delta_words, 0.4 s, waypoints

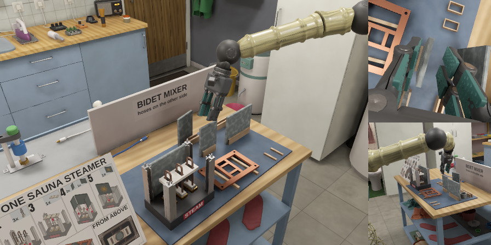R 80 599 984, -30 91 -28, -68 0 73, 34. Camera 788, -1 54 84, 100 2 0

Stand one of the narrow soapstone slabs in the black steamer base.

R right 1 down 58 near 1 tipaway 0
